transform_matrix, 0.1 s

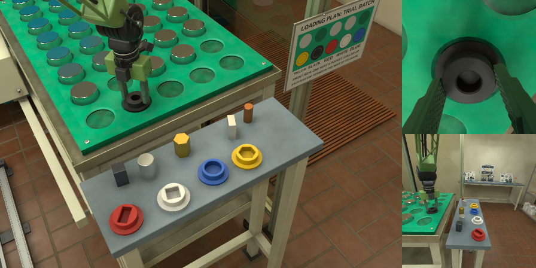R 843 153 52, 0 0 -100, 21 -98 0, 55. Base. Camera 265 -464 755, 57 39 -72, 54 -84 -4
matrix: 0.977 0.213 -0.003 0.843 0.213 -0.977 0.002 0.153 -0.003 -0.002 -1.000 0.052; gripper: 0.055
base: 0.000 0.000 0.000

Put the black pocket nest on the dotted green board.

matrix: 0.977 0.213 -0.001 0.843 0.213 -0.977 0.001 0.154 -0.001 -0.001 -1.000 0.051; gripper: 0.071
